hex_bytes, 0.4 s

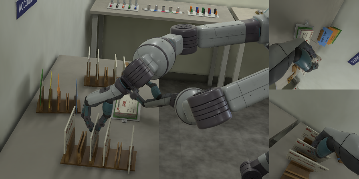R -77 771 1319, -9 100 0, -99 -9 6, 0, tips 21 49 153, 33 69 154, 9 68 154. L 85 774 1722, -62 -47 63, 61 -79 2, 23, tips 22 -36 153, 30 -79 155, 6 -80 154. Base. Camera 907, 4 42 91, 100 -8 0

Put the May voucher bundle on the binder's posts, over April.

6DE840554800800800FFF80E83B7D57F77D37E28027DE7E6800800800800800800CEA800800800800800800800800800800800800
